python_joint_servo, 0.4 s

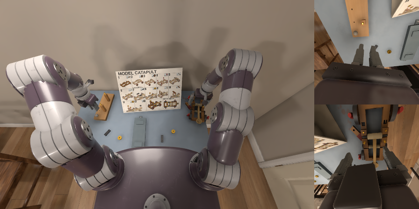R joints 14 49 0 102 10 30 -19, 472 -268 109, 0 9 -100, -7 -99 -9, 94. L joints 29 16 39 89 1 37 131, 398 371 171, 0 -1 -100, -33 -94 1, 21. Torso joints 751. Base. Head 0 57. Camera 13 0 813, 54 0 -84, 0 -100 0
right.servo_j([0.238, 0.860, 0.002, 1.786, 0.176, 0.519, -0.324])
right.gripper.move(0.094)
left.servo_j([0.501, 0.273, 0.677, 1.547, 0.013, 0.644, 2.294])
left.gripper.move(0.021)
torso.move(0.751)
base.move(0.000, 0.000, 0.000)
head.move(0.000, 1.001)

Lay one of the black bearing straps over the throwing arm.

right.servo_j([0.228, 0.922, -0.013, 1.707, 0.002, 0.527, -0.072])
